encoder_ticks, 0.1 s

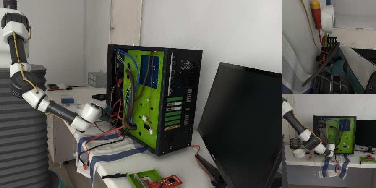R joints -3 40 57 -49 61 10, 440 -400 794, 83 9 -56, 6 97 24, 0, tips 14 38 126, 16 52 126, 6 45 63, -11 43 56, -22 42 51. Torso joints 368. Camera -17 -1414 1188, 52 83 -21, 85 -52 6
2012,2498,2700,1491,2745,2157,0,14,38,126,16,52,126,6,45,63,-11,43,56,-22,42,51,368

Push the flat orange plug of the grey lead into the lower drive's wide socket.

2010,2496,2702,1496,2742,2156,0,16,52,121,18,40,121,6,44,63,-11,43,56,-22,42,51,368
